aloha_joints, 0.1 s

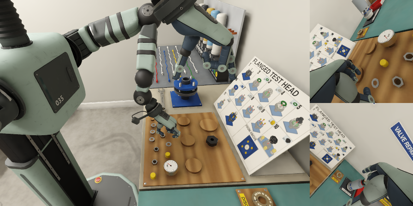R joints 150 21 64 95 71 -20 -18, 508 -105 427, -1 0 -100, 100 1 -1, 61, tips 13 -11 103, 13 89 104, 5 37 62, -9 34 56. L joints 110 17 36 126 31 47 -14, 425 93 43, 3 -1 -100, -97 25 -3, 23, tips 13 -15 90, 14 -64 91, 5 -37 62, -8 -34 55. Torso joints 738. Base. Camera 464 -390 573, -14 79 -59, 99 13 -6
[1.917, 0.301, 0.628, 2.200, 0.541, 0.819, -0.237, 0.28, 0.013, -0.015, 0.090, 0.014, -0.064, 0.091, 0.005, -0.037, 0.062, -0.008, -0.034, 0.055, 2.612, 0.369, 1.125, 1.656, 1.244, -0.345, -0.316, 0.75, 0.013, -0.011, 0.103, 0.013, 0.089, 0.104, 0.005, 0.037, 0.062, -0.009, 0.034, 0.056, 0.738, 0.000, 0.000, 0.000]

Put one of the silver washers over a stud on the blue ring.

[1.889, 0.291, 0.620, 2.176, 0.524, 0.837, -0.254, 0.28, 0.013, -0.014, 0.090, 0.014, -0.064, 0.091, 0.005, -0.037, 0.063, -0.008, -0.034, 0.056, 2.611, 0.368, 1.124, 1.654, 1.244, -0.346, -0.317, 0.75, 0.013, -0.011, 0.103, 0.013, 0.088, 0.104, 0.005, 0.037, 0.062, -0.008, 0.034, 0.056, 0.738, 0.000, 0.000, 0.000]
